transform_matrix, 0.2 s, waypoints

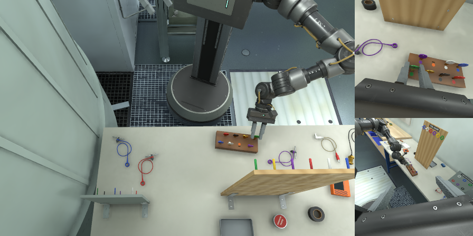R 389 -116 455, 35 79 -50, 90 -14 41, 110. L 549 400 63, 71 18 -68, 25 -97 1, 24. Base. Camera 1018 204 1059, -38 -15 -91, -38 93 1
right matrix: -0.253 0.903 0.348 0.389 0.591 -0.141 0.795 -0.116 0.766 0.407 -0.497 0.455; gripper: 0.110
left matrix: 0.655 0.252 0.712 0.549 0.174 -0.968 0.182 0.400 0.735 0.005 -0.678 0.063; gripper: 0.024
base: 0.000 0.000 0.000

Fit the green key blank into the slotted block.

right matrix: -0.252 0.899 0.357 0.389 0.593 -0.148 0.791 -0.115 0.765 0.411 -0.496 0.455
left matrix: 0.658 0.247 0.711 0.549 0.173 -0.969 0.176 0.400 0.733 0.007 -0.680 0.054; gripper: 0.000
base: 0.000 0.000 -0.001
